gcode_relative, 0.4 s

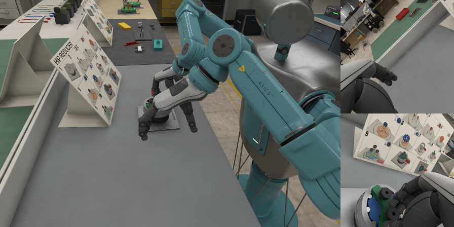R 505 -84 951, 0 0 -100, 69 -73 0, 23, tips 15 28 124, 24 66 125, 6 65 125. L 540 233 1061, 1 0 -100, -100 0 -1, 96, tips 15 12 123, 21 -106 124, 4 -106 125. Base. Camera 620 642 1409, -16 -80 -58, -99 17 3

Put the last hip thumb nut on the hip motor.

T1 G91 G1 X1.7 Y-0.1 Z0.3 A-0.2 B0.0 C46.8 S24.2
T1 M100 (thumb) -0.1 -1.0 0.0
T1 M100 (middle) -0.2 1.0 0.2
